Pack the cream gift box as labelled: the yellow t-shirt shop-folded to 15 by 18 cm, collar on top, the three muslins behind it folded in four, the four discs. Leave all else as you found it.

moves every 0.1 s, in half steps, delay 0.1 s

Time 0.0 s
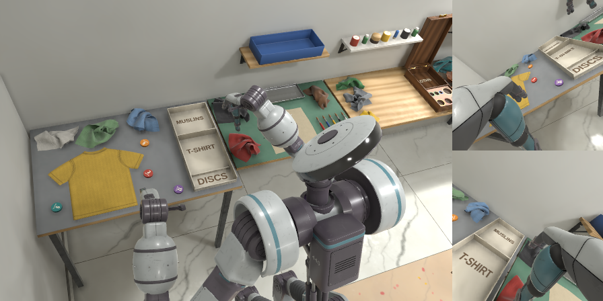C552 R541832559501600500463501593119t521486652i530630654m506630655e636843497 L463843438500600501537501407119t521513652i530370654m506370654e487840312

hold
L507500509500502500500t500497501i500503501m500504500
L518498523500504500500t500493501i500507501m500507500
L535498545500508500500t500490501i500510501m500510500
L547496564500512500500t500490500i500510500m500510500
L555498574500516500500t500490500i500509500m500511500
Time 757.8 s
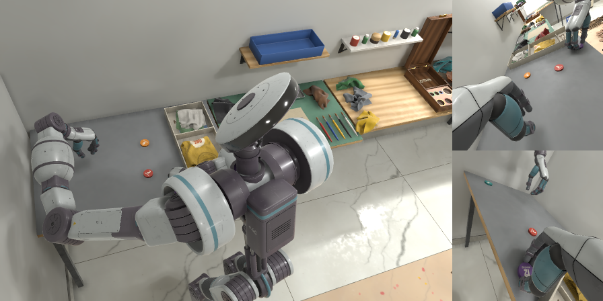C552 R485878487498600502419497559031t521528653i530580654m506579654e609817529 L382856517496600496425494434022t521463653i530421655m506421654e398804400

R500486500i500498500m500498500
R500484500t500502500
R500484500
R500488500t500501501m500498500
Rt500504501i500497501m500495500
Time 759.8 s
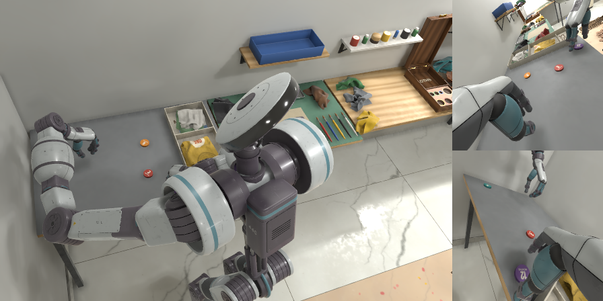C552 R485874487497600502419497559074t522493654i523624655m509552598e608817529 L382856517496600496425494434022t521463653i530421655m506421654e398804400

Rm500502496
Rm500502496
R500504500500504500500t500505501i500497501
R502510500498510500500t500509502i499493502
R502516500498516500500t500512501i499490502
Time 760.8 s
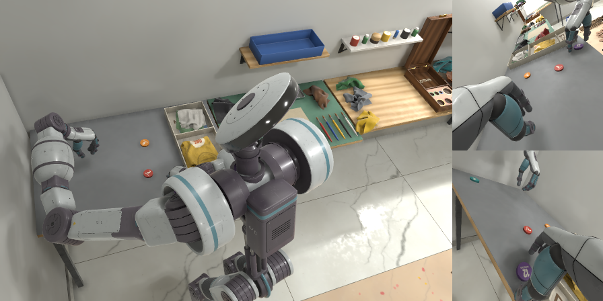C552 R486877487498600502427497569052t522509653i521609655m509554593e607821525 L382856517496600496425494434022t521463653i530421655m506421654e398804400

Rt501510488i500491492
Rt502510482i502491487
Rt502506487i503492484
Rt501504492i501497492
hold
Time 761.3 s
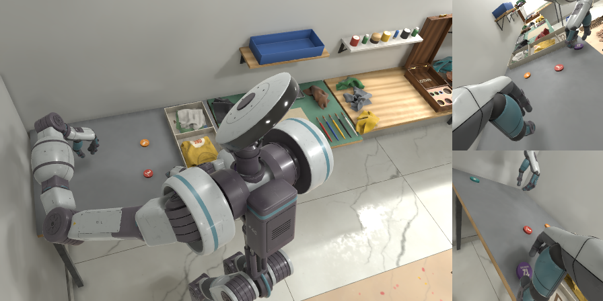C552 R486877487498600502427497569030t524523635i524593637m509554593e607821525 L382856517496600496425494434022t521463653i530421655m506421654e398804400

Rt500504498i499500503m500500499
Rt500500499i501498497m499500500
Rt500500502i501497499
Rt500503501i501495498m500500497
Rt500500499i500500498m500500501
Rt500500499i500500499m501500500
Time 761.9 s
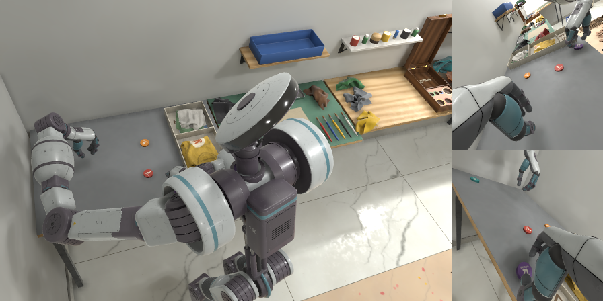C552 R486877487498600502427497569025t524526635i525590637m508554591e607821525 L382856517496600496425494434022t521463653i530421655m506421654e398804400

Rt500503498i500496497m500500498
Rt500499500i500501500m500500501
Rt500498500i500502500
hold
hold
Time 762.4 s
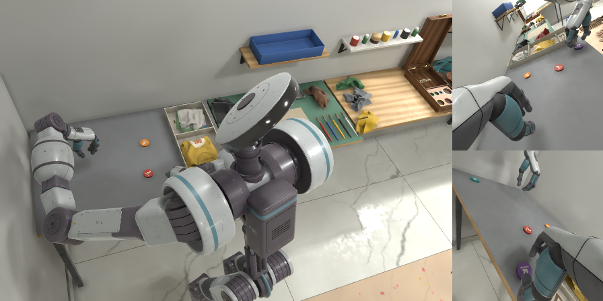C552 R486877487498600502427497569027t524525633i525592635m508554593e607821525 L382856517496600496425494434022t521463653i530421655m506421654e398804400

hold
R502506500
R502512500
R504518500
R504520500
R504524502e502502498
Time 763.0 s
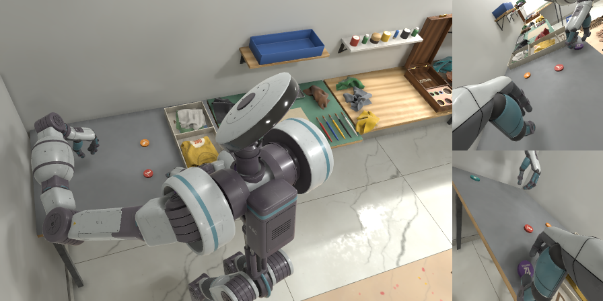C552 R486880487498600502427497569028t524525633i525592635m508554593e608822524 L382856517496600496425494434022t521463653i530421655m506421654e398804400

R502524502e498502498
R500520502e498502498
R500514500500500500500e498502496
hold
hold
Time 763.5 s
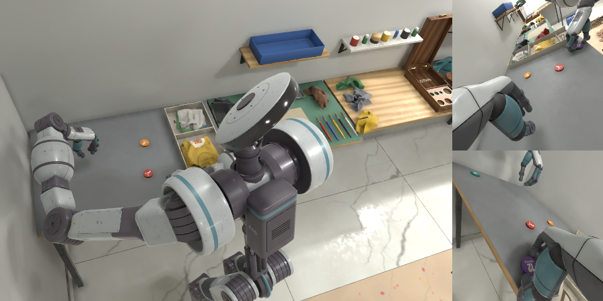C552 R487884487498600502427497569028t524525633i525592635m508554593e609822524 L382856517495600496425494434022t521463653i530421655m506421654e398804400

hold
R500504500
hold
Rt501499501
hold
hold
R500506500
hold
Ri499501500
hold
Rt501498501
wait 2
Rt500503501i500497501
Rt500504500i500495500
hold
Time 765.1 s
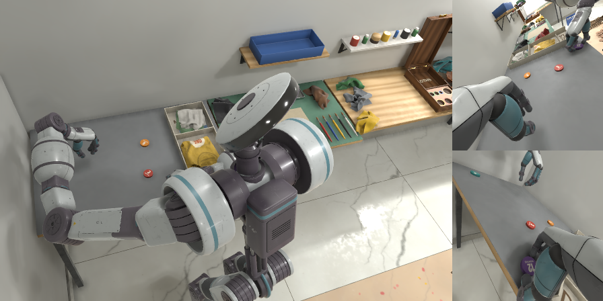C552 R486884487498600501427497569027t524525633i525591635m508554593e608822524 L382856517496600496425494434022t521463653i530421655m506421654e398804400

Rt501504500i501495500
Rt500499500i500499500
Rt500501500i500498499m500500498
Rt500502500i500498499m500499496
hold
Rt500503500i500497500m500500496
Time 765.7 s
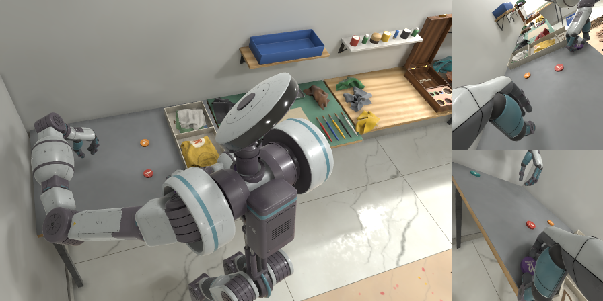C552 R486884487498600501427497569022t524528632i525587634m508553590e609822524 L382856517496600496425494434022t521463653i530421655m506421654e398804400

Rm500500496
hold
Rm500500496
hold
Rm500501497
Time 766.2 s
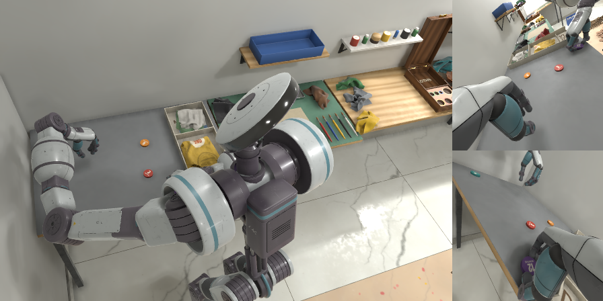C552 R487884487498600502427497569021t524529633i525587635m508553584e609822524 L382856517495600496425494434022t521463653i530421655m506421654e398804400

hold
Rm500501498
R500502500
R500496500
R500490502
R500486502
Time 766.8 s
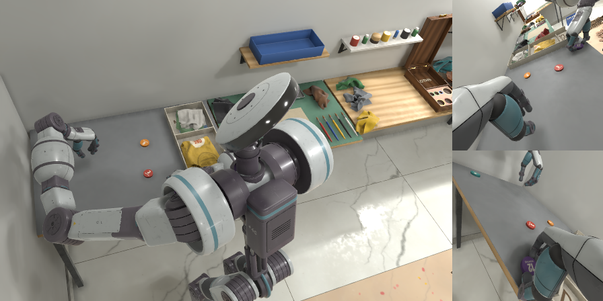C552 R486883487498600502427497569022t524529633i525588635m508555581e609822524 L382856517496600496425494434022t521463653i530421655m506421654e398804400

R500482500t501500500i500497499m500500501
R500482498m500500502
R500480500m500500503
R500482500t499501499
R500488500
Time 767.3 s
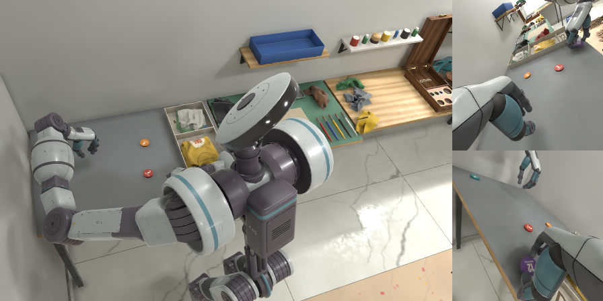C552 R487879487498600502427497569022t525528633i525588635m508555584e608822525 L382856517496600496425494434022t521463653i530421655m506421654e398804400

hold
hold
R500486500500496500500
R502472500500490500500e501478518
R502456502500482500500e504466528
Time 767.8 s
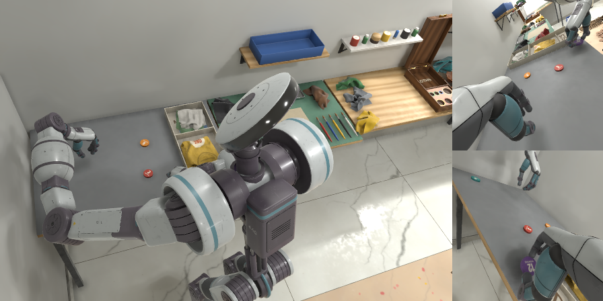C552 R487876487498600502425497567022t524528633i525588635m508555584e608820526 L382856517496600496425494434022t521463653i530421655m506421654e398804400

R504450502500478500500e510458533
R506458504500474500500
R508472507500472500500
R512488507500472500500
R517492511500472500500
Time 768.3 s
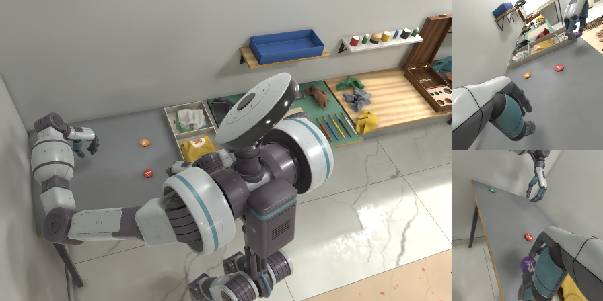C552 R488867488497600502413497548022t524528633i525588635m508555584e613810533 L382856517496600496425494434022t521463653i530421655m506421654e398804400

R521494514498470500500
R525494518498470500500
R529496520498470500500
R533496520500472500500t500501500e547440519
R534496523500472500500t500502500
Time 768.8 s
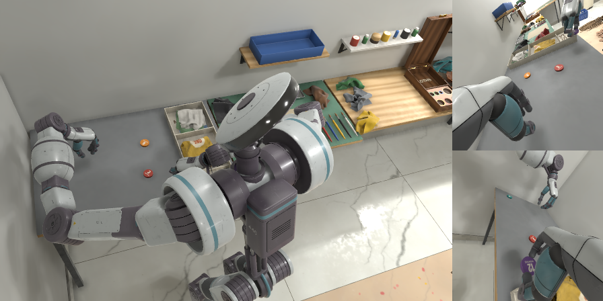C552 R495866493497600501403497525022t524528633i525588635m508555584e624797538 L382856517496600496425494434022t521463653i530421655m506421654e398804400

R536498523498472500500i500496499m500500499
R538498523498470500500t500503499i501495499m500500498
R538500523500470500500m500500497
R538500523500470500500
R538502523498470498500
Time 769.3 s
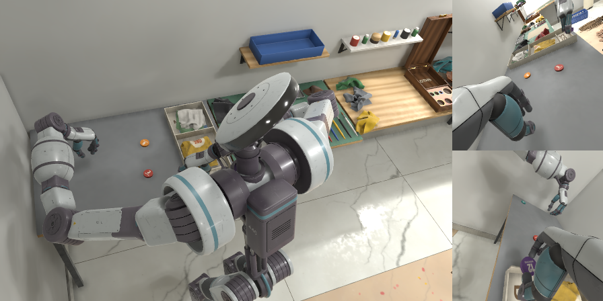C552 R505865498497600501400497497022t524528633i525587635m508555581e634783540 L382856517496600496425494434022t521463653i530421655m506421654e398804400

R540504523498472498500
R544508523500472500500
R548512524500472500500
R548512524500472500500
R541512521498476498500e509452509
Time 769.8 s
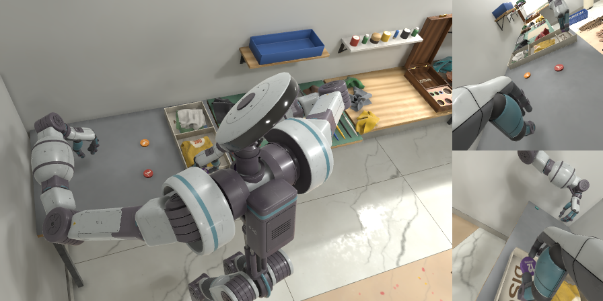C552 R515867503497600500403497475022t524528633i525587635m508555581e642769541 L382856517496600496425494434022t521463653i530421655m506421654e398804400

R529510516498482498500e503464508
R515506509e500480506
Ri500497499
Rt500502499m500500501
Rm500500502
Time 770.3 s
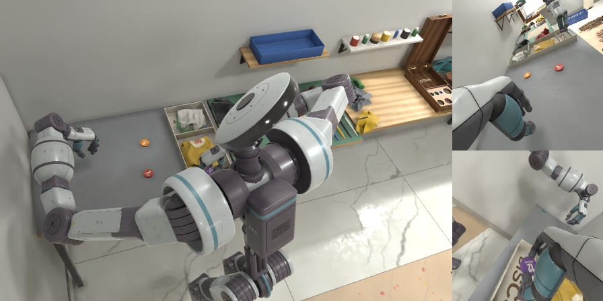C552 R519869505497600499406497467022t524529633i525587635m508555582e643765542 L382856517496600496425494434022t521463653i530421655m506421654e398805400

Rm500500503
R500500500500502500500
R500500500500508500500
R500500500500518500500
R498500498500526500500
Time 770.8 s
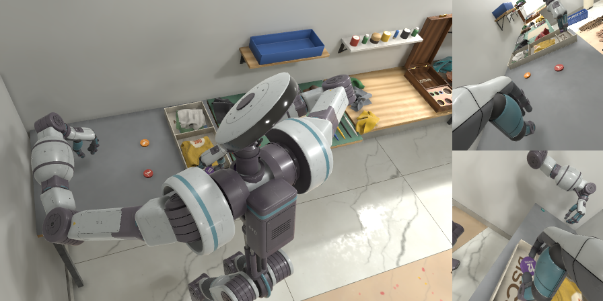C552 R519869506498600499404497473022t524529633i525587635m508555584e644766541 L382856517496600496425494434022t521463653i530421655m506421654e398804400

R498500498500530500500
R496500498500532500500
R496500500500532500500
R494500498500532500500
R494500498502532502500
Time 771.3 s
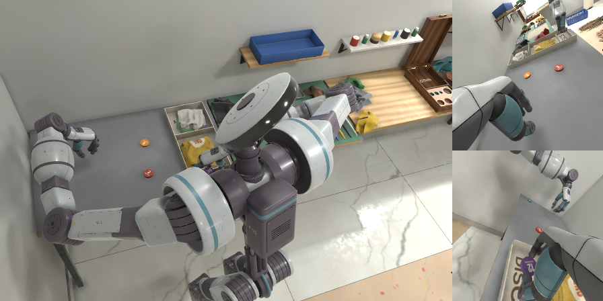C552 R518869505498600499400498502022t524529633i525587635m508555584e648773536 L382856517496600496425494434022t521463653i530421655m506421654e398804400

R492500495502532502500
R492500495502532500500t500502499
R490500495500532500500t500503499m500500499
R490500495500532500500i501496499m500500498e488530493
R488500495500532500500m500500497e484532495
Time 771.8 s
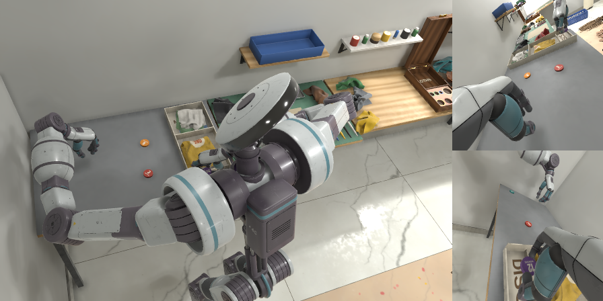C552 R516868504498600500404498527022t524529633i525587635m508555583e647782533 L382856517496600496425494434022t521463653i530421655m506421654e398804400

R488500495502532500500e482536495
R488502493502532500500e478542494
R488500493502532500500
R486500495500532500500
R486500495500532500500
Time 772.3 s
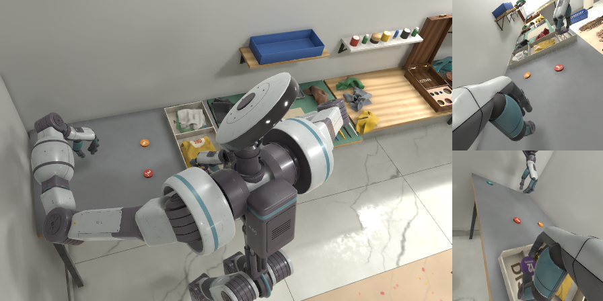C552 R513868503498600501415497553022t524529633i525587635m508555581e642791532 L382856517496600496425494434022t521463653i530421655m506421654e398804400

R486502493500532500500
R486500493502532500500
R486502493500532498500e458546493
R484502493500532498500e454546495
R482504495502532498500e452550493
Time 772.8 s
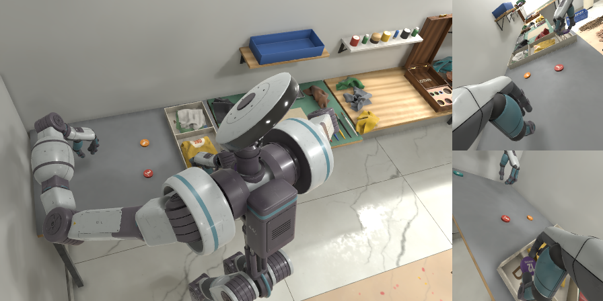C552 R509868502498600501436498577022t524529633i525587635m508555581e633802530 L382856517495600496425494434022t521463653i530421655m506421654e398804400

R484518493502528500500e457552485
R486532495500524500500e465548481
R492540495500516498500i500496499e475536482
R496536498t500501499i500497499m500500501e487522487
R498522500502502500500m500500502e496508494
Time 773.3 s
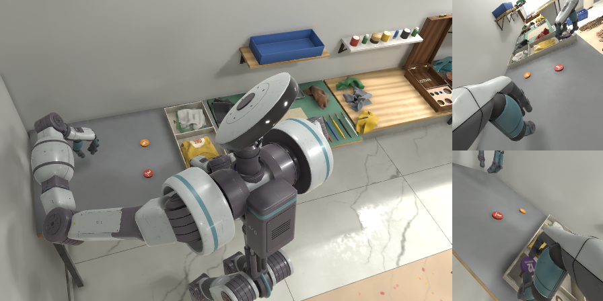C552 R507875501499600502448498585022t524529633i525587635m508555581e626812526 L382856517495600496425494434022t521463653i530421655m506421654e398804400

R500512500m500500503
hold
hold
R502504498
R502510498
R504512498
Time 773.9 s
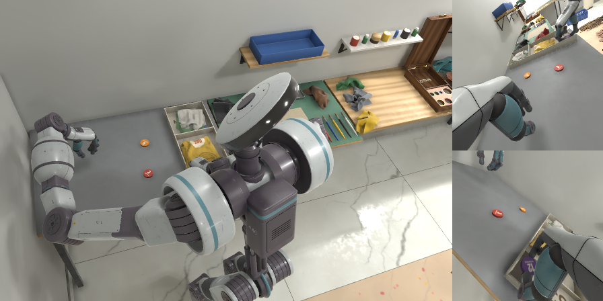C552 R507878501499600502448497585022t524529633i525587635m508555584e626813525 L382856517496600496425494434022t521463653i530421655m506421654e398804400

R502510498
R502506500
hold
hold
Ri500498499
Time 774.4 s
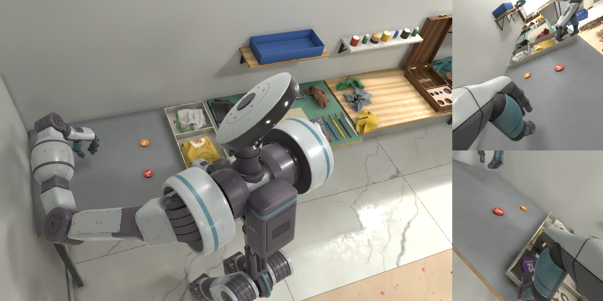C552 R508879500499600502448497585022t524529633i525588635m508555584e627813525 L382856517496600496425494434022t521463653i530421655m506421654e398804400

Rt499500500i500499500
Rt500499500i500501500
hold
Rt500498500i500501500
R502500500i500501500
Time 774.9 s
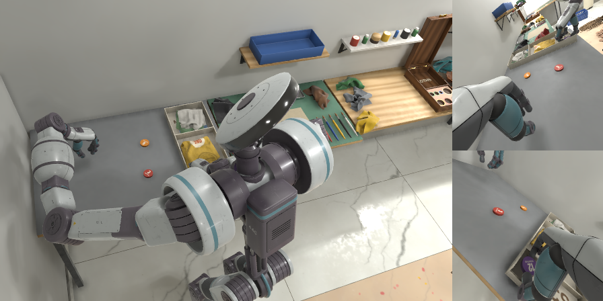C552 R508879500499600502448497585023t524528632i525589636m508555584e627813525 L382856517496600496425494434022t521463653i530421655m506421654e398804400

Rt500495501i500503500
hold
Rt500496501
Rt500497501
hold
hold
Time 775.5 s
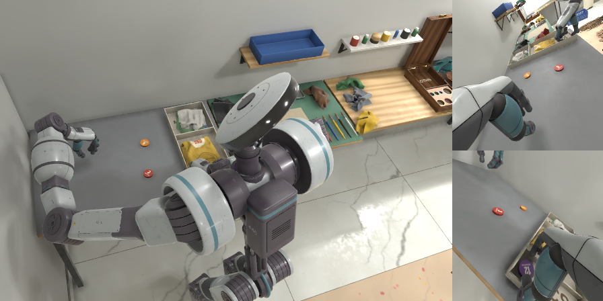C552 R508879500499600502448497585029t524524633i525592636m508555584e627813525 L382856517496600496425494434022t521463653i530421655m506421654e398804400

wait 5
Rt500499500
hold
hold
R500494500t500500501
R500486500
R500470502t500501500m500500501
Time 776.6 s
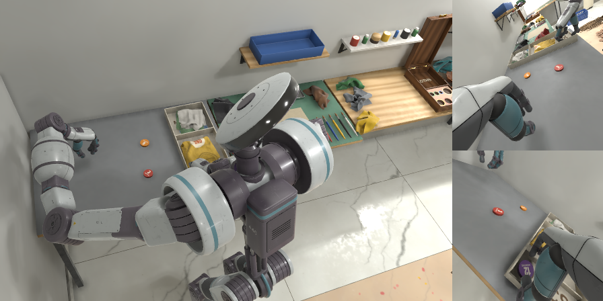C552 R508878500499600502448497585030t524523633i525592636m508555584e627813525 L382856517496600496425494434022t521463653i530421655m506421654e398804400

R500456502m500500505
R498442504m500500506e493482518
R493438508m500500506e488480523
R481450519500498500500
R468470526500496500500m500500502
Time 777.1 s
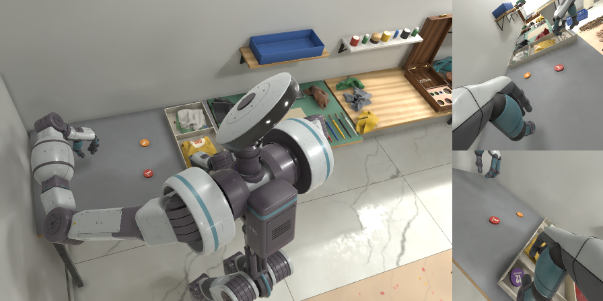C552 R506865502498600503448497585029t524524633i525592636m508555591e625809529 L382856517496600496425494434022t521463653i530421655m506421654e398804400

R447484536500494498500
R430486547500494500500m500500501e446496524
R414488556500494500500e436494527
R407490561500494500500e432494525
R407494561500494500500e432496521
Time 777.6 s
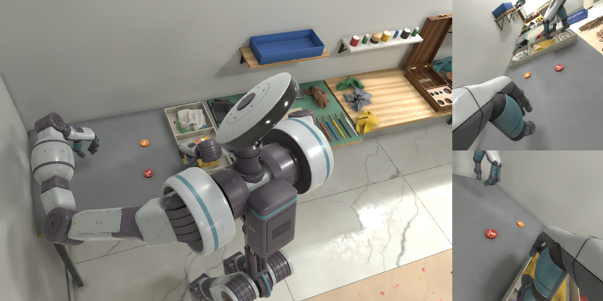C552 R486861516499600502443497582029t524524633i525592636m508554593e612808535 L382856517495600496425494434022t521463653i530421655m506421654e398804400

R413496562500494502500e436496519
R417500560500494502500e443496518
R421502562500494502500e445494514
R421508566500494502500e445492512
R421512570502494502500e443494510
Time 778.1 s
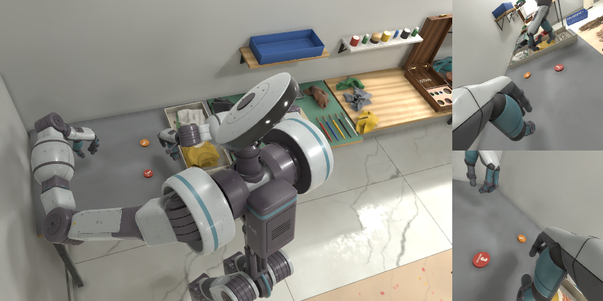C552 R467862530499600502439498579029t524524633i525592636m508554593e596806539 L382855517495600496425494434022t521463653i530421655m506421654e398804400

R421520570e441496508
R423522571502496502500
R429526565500494502500
R437528560500494502500
R450530548502494502500
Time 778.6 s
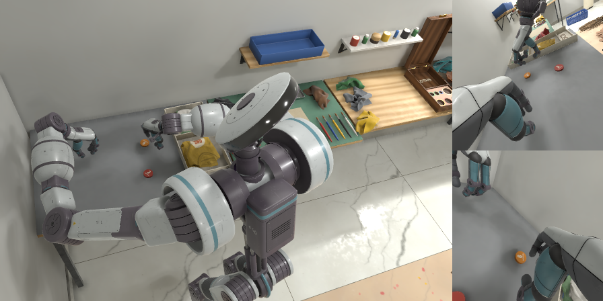C552 R449867547499600501435498576029t524524633i525592636m508555593e581806540 L382856517495600496425494434022t521463653i530421655m506421654e398804400

R461530537e468500498
R474536524
R483538519
R491538509
R496528504
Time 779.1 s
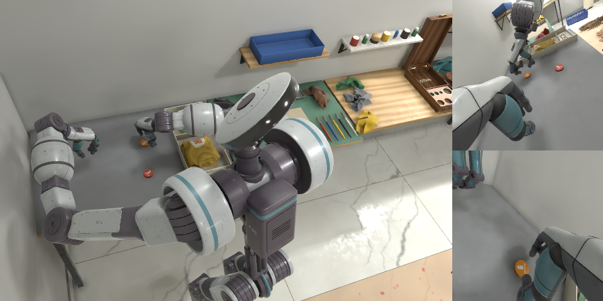C552 R442876553498600502434497575029t524524633i525592636m508555593e575807539 L382856517496600496425494434022t521463653i530421655m506421654e398804400

R498516500500500500500
hold
hold
R502500500
hold
hold
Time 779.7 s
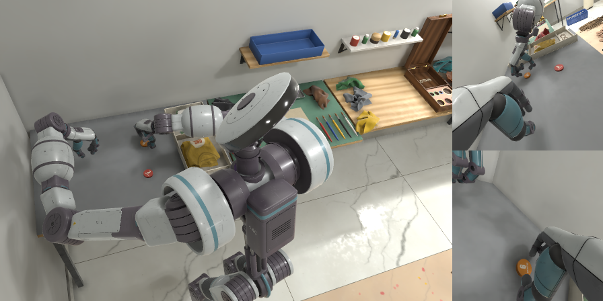C552 R442878553498600502434497575029t524524633i525592636m508555593e575808538 L382856517496600496425494434022t521463653i530421655m506421654e398804400

R498502502
R496506502
R492510501
R492514503
R496514504
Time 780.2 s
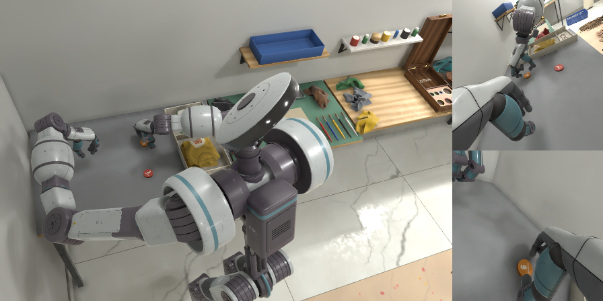C552 R441879554498600502434498575029t524524633i525592636m508555593e574809538 L382856517496600496425494434022t521463653i530421655m506421654e398804400

R498514500
R500512498
R500512500
R500512502
R498512500
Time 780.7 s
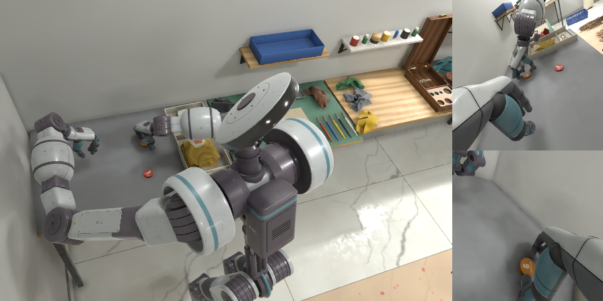C552 R440883554498600502434497575029t524524633i525592636m508555593e573810537 L382856517495600496425494434022t521463653i530421655m506421654e398804400

R500510500
R500506500
R500504500
hold
hold
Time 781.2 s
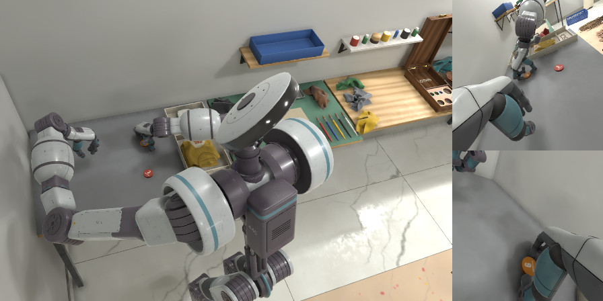C552 R440884554498600502434497575029t524524633i524592635m508555593e573811536 L382856517496600496425494434022t521463653i530421655m506421654e398804400

hold
hold
R500502500
Ri499500499
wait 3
R500502500
Rt501500501
hold
hold
R500504500
hold
hold
R500506500
hold
hold
Rt500503500i500497500
Rt500505500i500495500
hold
Rt500504501i500496501
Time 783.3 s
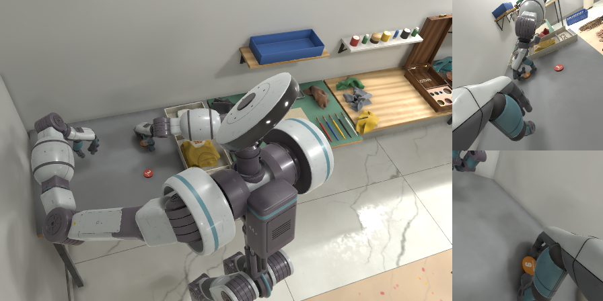C552 R440885554498600502434498575024t524527633i525589635m508555593e573811536 L382856517496600496425494434022t521463653i530421655m506421654e398804400

Rt500499500i500499500
Rt500501499i500498499m500500497
Rt500502499m500499496
Ri500497500m500500496
Rt500502500m500500496
Rt500502500m500500496
